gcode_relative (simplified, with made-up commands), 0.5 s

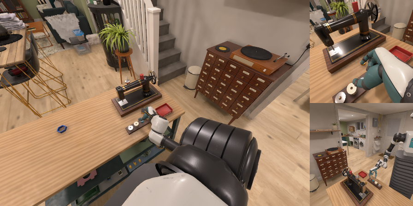R 402 -349 91, 65 29 -70, 41 -91 0, 30, tips 15 15 125, 15 78 126, 7 42 71, -10 40 64, -22 40 57. Base. Head -49 49. Camera 41 -63 732, 43 -50 -75, -76 -65 0

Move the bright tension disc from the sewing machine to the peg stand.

G91 G1 X79.1 Y-44.0 Z75.2 A0.1 B0.3 C-7.8 S31.2
M100 (thumb) -0.1 1.0 0.0
M100 (middle) 0.2 -0.1 1.1
M100 (ring) 0.0 -0.5 1.3
M100 (little) 0.0 0.0 1.2
